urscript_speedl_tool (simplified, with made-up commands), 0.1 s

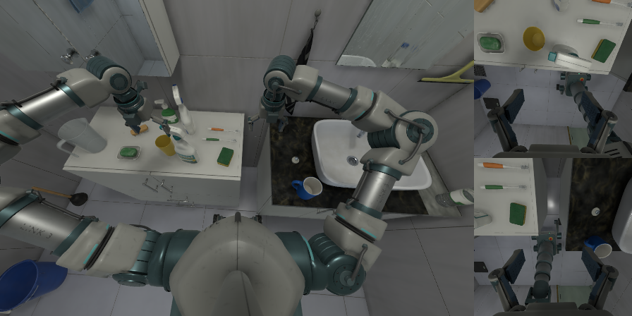R 106 475 360, 0 100 0, 100 0 -2, 96. L -300 465 343, 0 100 0, 100 0 -2, 96. Base. Camera 1624, 0 89 45, 100 0 0

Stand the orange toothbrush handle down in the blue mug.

right: speedl(in_tool([0.003, -0.002, 0.003, 0.00, 0.00, 0.00]), a=5)
right: rq_move(32)
left: speedl(in_tool([0.003, -0.001, -0.004, 0.00, 0.00, 0.00]), a=5)
left: rq_move(0)
set_base([0.000, 0.000, 0.00])
